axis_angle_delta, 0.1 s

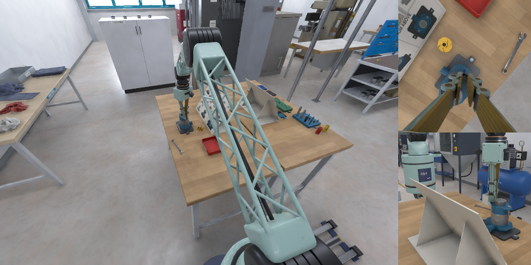R 1031 -47 152, 0 0 -100, -49 87 0, 12. Camera 60 182 858, 70 -25 -67, -34 -94 0

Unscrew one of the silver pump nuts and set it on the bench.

position: -0.1 0.0 -0.1; rotation: 0.00 0.00 1.00 19.5; gripper: 0.8
